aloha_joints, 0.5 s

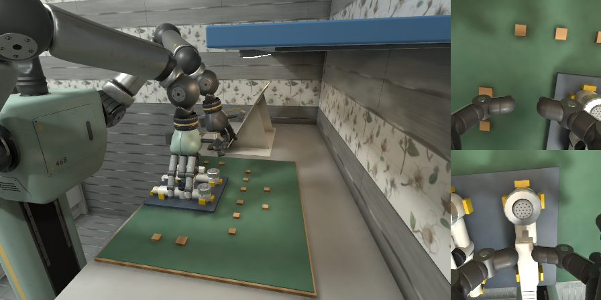R joints 132 8 -111 101 -67 38 -87, 468 13 82, 0 0 -100, -1 -100 0, 12, tips 0 -16 129, 23 78 145, 0 13 131, -23 78 145. L joints 144 30 -129 114 -66 25 -104, 525 198 90, 21 7 -98, 1 -100 -7, 20, tips 0 20 129, 23 -98 133, 0 -18 130, -23 -102 129. Torso joints 553. Base. Camera 684 -533 397, -20 91 -37, 98 20 -2
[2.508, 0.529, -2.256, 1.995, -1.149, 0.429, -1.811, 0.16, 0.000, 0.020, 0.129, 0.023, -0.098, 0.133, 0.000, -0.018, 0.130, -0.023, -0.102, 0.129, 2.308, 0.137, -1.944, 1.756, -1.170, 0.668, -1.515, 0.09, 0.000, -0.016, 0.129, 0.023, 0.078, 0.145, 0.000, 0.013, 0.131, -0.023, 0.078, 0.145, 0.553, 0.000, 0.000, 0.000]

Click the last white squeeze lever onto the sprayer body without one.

[2.508, 0.529, -2.255, 1.995, -1.149, 0.429, -1.810, 0.16, 0.000, 0.019, 0.129, 0.023, -0.102, 0.130, 0.000, -0.017, 0.130, -0.023, -0.102, 0.129, 2.287, 0.142, -1.947, 1.773, -1.155, 0.634, -1.499, 0.00, 0.000, -0.007, 0.124, 0.023, 0.078, 0.145, 0.000, -0.001, 0.122, -0.023, 0.078, 0.145, 0.553, 0.000, 0.000, 0.000]
